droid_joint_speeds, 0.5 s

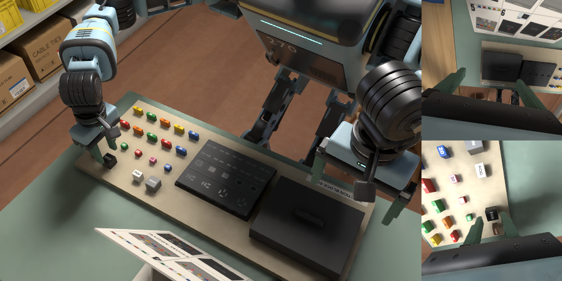R joints 127 32 -93 71 93 -88 -58, 639 -228 68, 0 2 -100, 99 12 0, 39. L joints 154 46 -97 80 109 -108 36, 554 325 285, 0 -1 -100, 0 -100 1, 110. Torso joints 294. Camera 941 368 819, -49 -42 -76, -61 79 -3

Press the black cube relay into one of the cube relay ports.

[-0.02, 0.00, -0.01, 0.00, -0.02, 0.02, 0.01, 0.65, 0.00, 0.02, 0.00, -0.01, -0.01, -0.01, -0.03, 0.00, 0.000]
